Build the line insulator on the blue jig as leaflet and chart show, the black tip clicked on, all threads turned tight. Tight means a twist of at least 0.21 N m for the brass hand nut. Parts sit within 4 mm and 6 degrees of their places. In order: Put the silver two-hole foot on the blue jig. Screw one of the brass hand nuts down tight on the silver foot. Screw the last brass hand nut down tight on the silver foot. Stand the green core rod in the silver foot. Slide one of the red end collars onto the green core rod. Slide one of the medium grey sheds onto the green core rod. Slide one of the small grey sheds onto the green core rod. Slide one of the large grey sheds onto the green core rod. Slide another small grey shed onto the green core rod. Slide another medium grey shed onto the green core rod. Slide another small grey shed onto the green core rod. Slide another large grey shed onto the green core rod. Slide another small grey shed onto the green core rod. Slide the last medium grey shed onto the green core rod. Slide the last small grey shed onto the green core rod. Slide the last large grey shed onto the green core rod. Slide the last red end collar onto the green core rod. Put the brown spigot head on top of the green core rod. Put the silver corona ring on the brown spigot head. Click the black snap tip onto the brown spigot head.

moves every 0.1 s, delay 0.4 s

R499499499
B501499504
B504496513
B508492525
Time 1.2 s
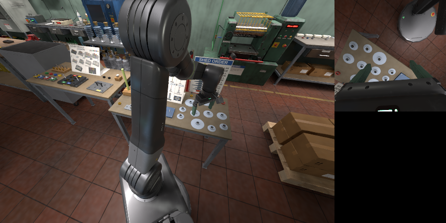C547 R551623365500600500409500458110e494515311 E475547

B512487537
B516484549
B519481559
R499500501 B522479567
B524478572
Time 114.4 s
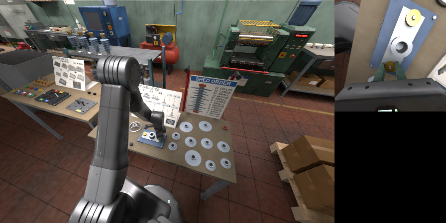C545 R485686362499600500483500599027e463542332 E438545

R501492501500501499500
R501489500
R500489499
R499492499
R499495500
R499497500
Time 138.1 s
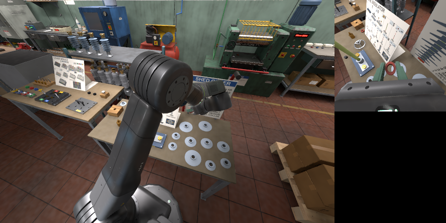C545 R532624379455571554576499564030e495532302 E438545

R439478490500482500500
R438483489500482501500
R438489489499482501500
R440497490499482500500
R450508491500484500500
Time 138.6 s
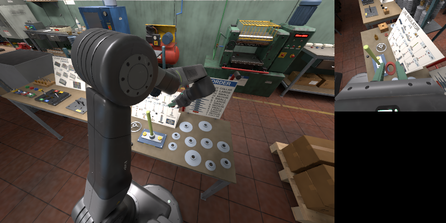C545 R504610375442571539555499584030e479522296 E438545

R463516493500487501500
R479517496500491501500
R490514498500494500500
R497509499500496500500
R499505499
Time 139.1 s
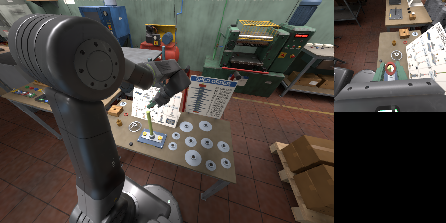C545 R472608369432571517524500597030e466517292 E438545

R499502499
hold
hold
hold
hold
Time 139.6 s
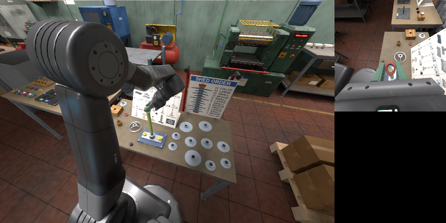C545 R468613368430571511515500599030e466519297 E438545

hold
R500500499
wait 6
R499503498
R500505496
R500506497
R500504498
R499503499
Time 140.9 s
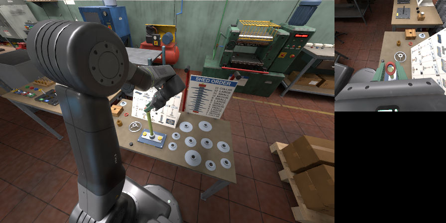C545 R468614368430571511515500599030e466519297 E438545

hold
R499501500
R499501500
R499502499
R499502499
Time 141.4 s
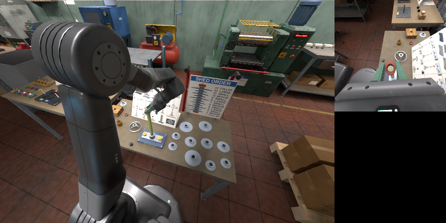C545 R468616367430571511515500599030e467519298 E438545

R499503499
R499503500500500500506
R499503500500500500504
hold
R499504499500500499490
R498504499500500499490
R499503499
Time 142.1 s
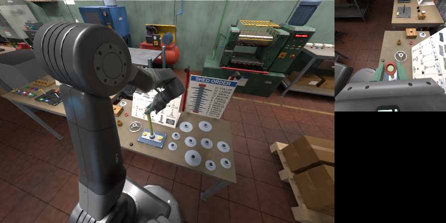C545 R468617368430571511515500599033e467520298 E438545

R499504499
R499504499
R499503499
hold
hold
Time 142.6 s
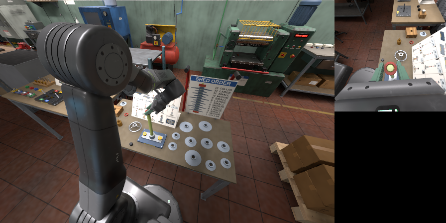C545 R468619368431571511515500599036e467520299 E438545

hold
R499505499
R499512499
R499524500
R499534500
R500543500
